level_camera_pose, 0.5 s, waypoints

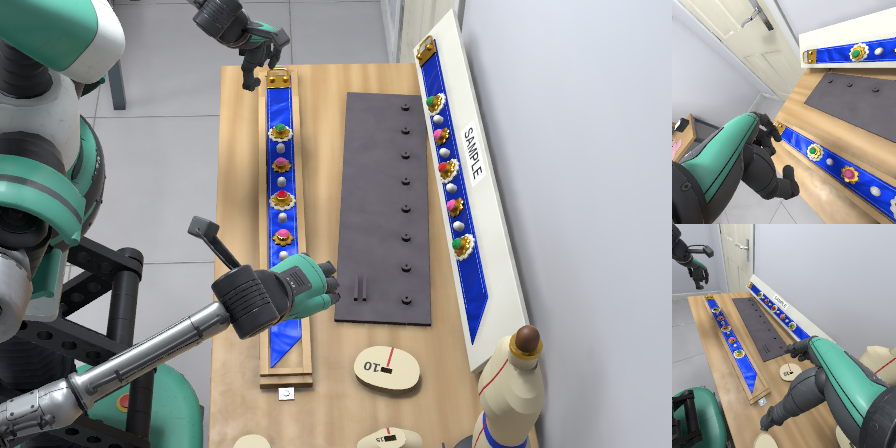R -50 1029 873, -23 91 35, 77 -6 64, 96, tips 15 -12 123, 21 106 124, 4 106 125, -13 107 122, -28 104 102. L -100 1134 1464, 1 100 1, -45 1 -89, 25, tips 17 -19 107, 16 -74 108, 6 -43 74, -10 -40 66, -21 -39 60. Base. Camera 1305, 2 71 70, 100 -2 0
R487757468477591535577494564096t500500500i500500500m500500500r500500500l500500500 L475783616501600501455501411025t500500500i500500500m500500500r500500500l500500500 B500500500

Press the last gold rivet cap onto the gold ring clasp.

L479786621501600500448501414025t499501500m500499499
